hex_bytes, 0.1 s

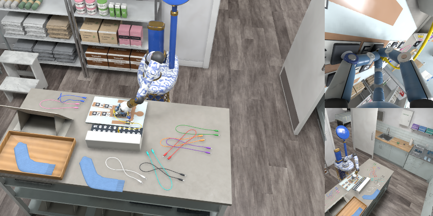R -328 1753 1434, -73 68 6, -68 -73 9, 2, tips 0 -6 142, 11 1 145, -9 4 145. Base. Camera 1796, 1 76 65, 100 -1 0

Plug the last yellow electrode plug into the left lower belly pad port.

7FF7F9801800800800DB880080080080E80C8047EE811807800800800
